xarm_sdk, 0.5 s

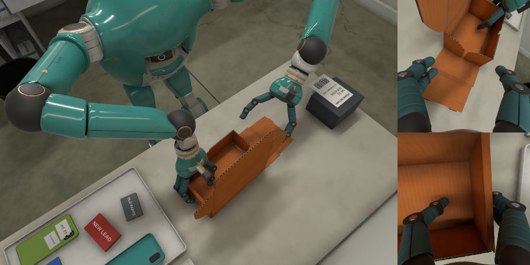R 574 -152 24, 36 -6 -93, 9 -99 10, 56, tips 0 -37 145, 12 36 147, -12 36 146. L 542 98 87, 20 -70 -68, -84 -47 25, 110, tips 0 69 145, 12 -60 146, -12 -57 146. Base. Camera 820 -270 794, -45 24 -86, 55 84 -5
right.set_servo_cartesian([573.9, -152.3, 23.8, 174.0, -20.4, 7.3])
right.set_gripper_position(376)
right.move_thumb(0.0, -36.8, 145.5)
right.move_index(11.5, 36.0, 146.6)
right.move_middle(-11.5, 36.0, 146.3)
left.set_servo_cartesian([542.5, 98.5, 87.4, 160.1, -43.5, -46.7])
left.set_gripper_position(739)
left.move_thumb(0.0, 68.5, 145.4)
left.move_index(11.5, -59.6, 146.4)
left.move_middle(-11.5, -56.9, 146.4)
base.move(0.0, 0.0, 0.0)

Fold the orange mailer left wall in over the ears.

right.set_servo_cartesian([573.4, -153.1, 18.6, 173.1, -20.0, 7.5])
right.set_gripper_position(390)
right.move_thumb(0.0, -40.6, 146.1)
right.move_index(11.5, 35.2, 146.5)
right.move_middle(-11.5, 34.3, 145.8)
left.set_servo_cartesian([538.1, 123.0, 101.3, 155.1, -32.0, -30.1])
left.set_gripper_position(478)
left.move_thumb(0.0, 49.6, 145.6)
left.move_index(11.5, -37.0, 146.4)
left.move_middle(-11.5, -33.9, 146.4)
